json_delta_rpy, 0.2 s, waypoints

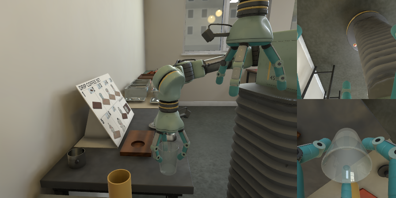R 534 33 64, 0 0 -100, 0 100 0, 57, tips 0 -36 146, 31 18 146, -32 18 147. L 385 159 306, 0 0 -100, 18 -98 0, 142, tips 0 82 147, 71 -41 147, -71 -41 147. Base. Camera 684 547 386, -16 -95 -25, -98 17 -2

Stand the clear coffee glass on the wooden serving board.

{"right": {"position": {"x": 17.4, "y": -35.5, "z": 42.6}, "rotation": {"roll": 0.0, "pitch": -0.1, "yaw": 0.0}, "grip": 0.29, "thumb": {"thumb_x": 0.0, "thumb_y": 10.3, "thumb_z": -2.6}, "index": {"index_x": -12.6, "index_y": -7.2, "index_z": -4.0}, "middle": {"middle_x": 13.9, "middle_y": -7.9, "middle_z": -4.3}}, "left": {"position": {"x": -0.1, "y": -0.1, "z": 0.1}}}
